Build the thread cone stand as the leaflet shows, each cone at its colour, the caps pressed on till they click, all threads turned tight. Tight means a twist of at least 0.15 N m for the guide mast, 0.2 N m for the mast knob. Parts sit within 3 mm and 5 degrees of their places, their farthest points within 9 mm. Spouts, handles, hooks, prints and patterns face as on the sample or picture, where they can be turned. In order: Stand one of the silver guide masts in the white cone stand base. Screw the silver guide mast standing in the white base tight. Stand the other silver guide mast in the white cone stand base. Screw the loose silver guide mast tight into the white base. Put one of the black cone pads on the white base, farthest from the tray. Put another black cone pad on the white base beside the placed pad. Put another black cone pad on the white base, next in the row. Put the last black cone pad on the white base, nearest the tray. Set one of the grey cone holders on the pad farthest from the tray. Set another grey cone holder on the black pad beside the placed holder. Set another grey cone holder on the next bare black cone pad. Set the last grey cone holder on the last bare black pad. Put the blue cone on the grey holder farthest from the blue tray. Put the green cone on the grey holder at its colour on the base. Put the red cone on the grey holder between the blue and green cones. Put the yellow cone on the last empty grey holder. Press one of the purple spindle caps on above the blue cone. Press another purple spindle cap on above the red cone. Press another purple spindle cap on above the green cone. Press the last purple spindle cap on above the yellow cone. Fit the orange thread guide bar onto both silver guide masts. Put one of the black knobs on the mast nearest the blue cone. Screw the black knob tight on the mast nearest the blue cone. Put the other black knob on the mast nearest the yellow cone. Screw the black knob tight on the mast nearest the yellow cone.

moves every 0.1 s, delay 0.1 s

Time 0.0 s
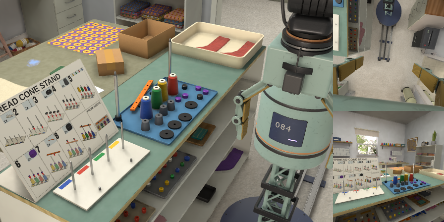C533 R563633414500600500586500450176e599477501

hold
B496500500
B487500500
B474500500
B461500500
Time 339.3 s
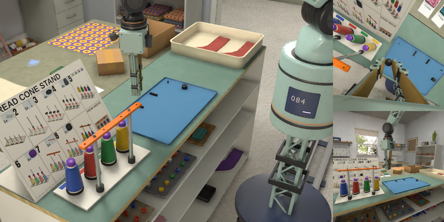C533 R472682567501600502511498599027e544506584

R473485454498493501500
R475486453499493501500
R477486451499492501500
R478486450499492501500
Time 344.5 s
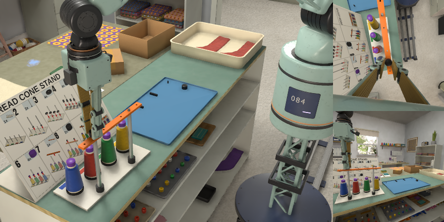C533 R447671486499600500561501421027e537533542

R500502501500543500500
R500502501500542500500
R500502501500542500500
R500502501499543500500
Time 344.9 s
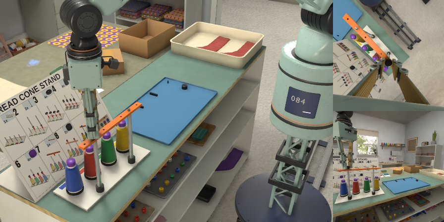C533 R447671486500600500504500400027e537534542

R500502500500543500500
R500502500500543500500
R500502501499543500500
R500502501499542501500
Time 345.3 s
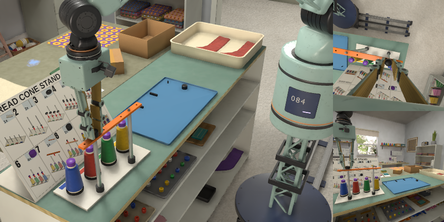C533 R447671486500600501445501416027e537534541

R500502500500542500500
R500502500500543500500
R500502501499543501500
R500502501500543501500
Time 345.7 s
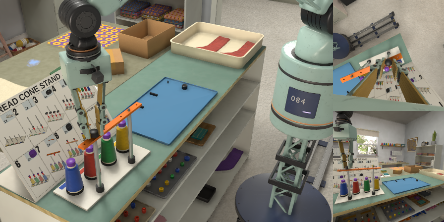C533 R447671486500600500410501456027e537534542

R500502500500543501500
R500502500500543501500
R500502500500542501500
R500502500500541501500
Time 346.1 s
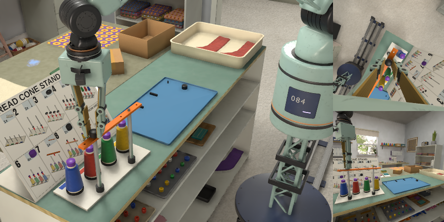C533 R447671486500600500403500523027e537534542

R500502501500537501500
R500502501500531501500
R500502500500521501500
R500502500501513501500
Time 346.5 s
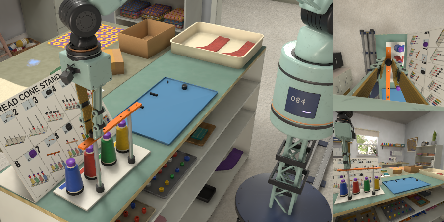C533 R447671487501600500425501567027e537534542

R500502500501507501500
hold
hold
hold
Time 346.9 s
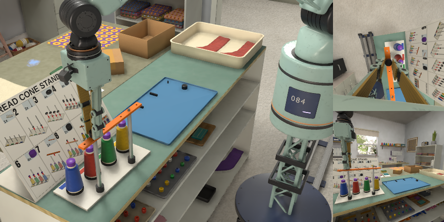C533 R447671486501600500431501573027e537534542

R500500500500500500500
hold
hold
hold
R500500500500500500510
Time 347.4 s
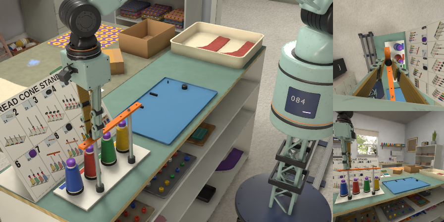C533 R447671486501600500431501573027e537534542

hold
hold
hold
hold
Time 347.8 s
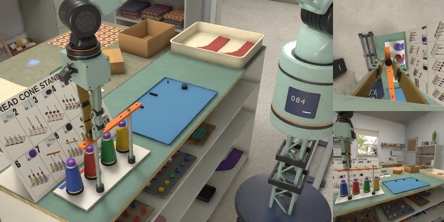C533 R447671486501600499431501573037e537534542

hold
R500500500500493501500
R500501500501477501500
R500501500501464500500
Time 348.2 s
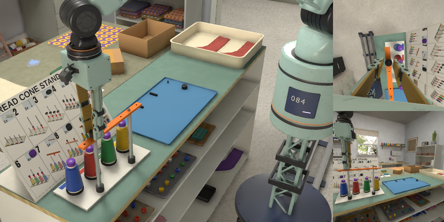C533 R447671486500600500426500567037e537534542

R500502500500458500500
R499501501500458500500
R500499501500458500500
R500500500500458500500
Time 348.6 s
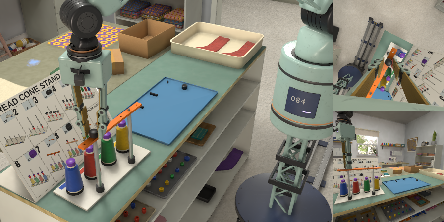C533 R447671487500600500401500514037e537534542

R500500500500457500500
R500500500500457500500
R500500500500458500500
R500500500500458500500
